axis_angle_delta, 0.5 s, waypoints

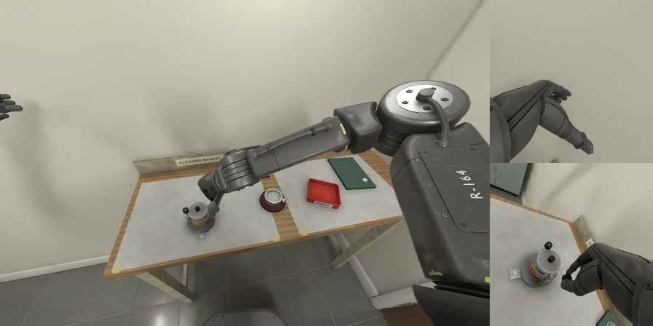R 414 87 109, 2 1 -100, 62 78 2, 5, tips 13 27 105, 13 51 106, 5 37 55, -9 35 48, -18 35 44. L 500 503 365, 79 -58 -22, -58 -81 3, 81, tips 13 10 103, 18 -89 104, 3 -90 105, -11 -90 102, -24 -88 86. Base. Camera 135 0 519, 72 -3 -69, -3 -100 0

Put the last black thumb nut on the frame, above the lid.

right position: -0.4 1.5 -0.7; rotation: -0.52 0.83 0.21 1.1; gripper: 0.0; thumb: 0.2 0.6 -0.1; index: 0.1 -0.6 -0.2; middle: 0.0 0.0 0.1; ring: 0.0 0.0 0.1; little: 0.0 -0.1 0.1
left position: 0.0 -0.1 0.1; rotation: 0.37 0.49 -0.79 0.1
base: 0.0 0.0 0.0
